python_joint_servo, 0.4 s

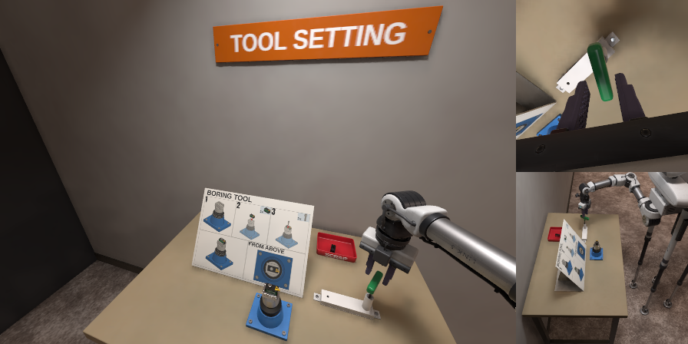R joints 88 106 -89 100 -74 87 57, 648 -302 167, 1 0 -100, -70 -71 0, 32. Torso joints 663. Base. Camera 262 5 639, 91 5 -41, 5 -100 0
arm.servo_j([1.535, 1.852, -1.557, 1.753, -1.298, 1.527, 0.995])
arm.gripper.move(0.032)
torso.move(0.663)
base.move(0.000, 0.000, 0.000)

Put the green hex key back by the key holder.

arm.servo_j([1.593, 1.902, -1.484, 1.826, -1.228, 1.567, 1.027])
arm.gripper.move(0.080)
